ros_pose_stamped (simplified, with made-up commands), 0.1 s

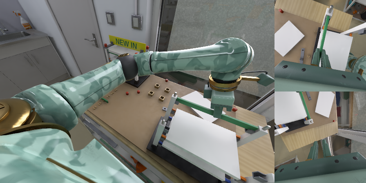R 446 -272 353, 42 0 -91, 91 2 42, 16. L 453 -78 247, 2 -34 -94, -100 -7 0, 7. Base. Head 34 45. Camera 122 46 560, 58 40 -71, 57 -82 0
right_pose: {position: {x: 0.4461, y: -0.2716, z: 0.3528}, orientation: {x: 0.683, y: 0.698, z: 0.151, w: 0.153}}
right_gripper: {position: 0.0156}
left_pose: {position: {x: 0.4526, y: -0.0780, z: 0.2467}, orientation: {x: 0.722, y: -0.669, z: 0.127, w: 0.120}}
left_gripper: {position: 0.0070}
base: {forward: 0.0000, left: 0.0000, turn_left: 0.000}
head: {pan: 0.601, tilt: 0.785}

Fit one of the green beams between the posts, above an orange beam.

right_pose: {position: {x: 0.4461, y: -0.2716, z: 0.3528}, orientation: {x: 0.683, y: 0.698, z: 0.152, w: 0.153}}
left_pose: {position: {x: 0.4526, y: -0.0773, z: 0.2402}, orientation: {x: 0.722, y: -0.669, z: 0.127, w: 0.120}}
left_gripper: {position: 0.0004}
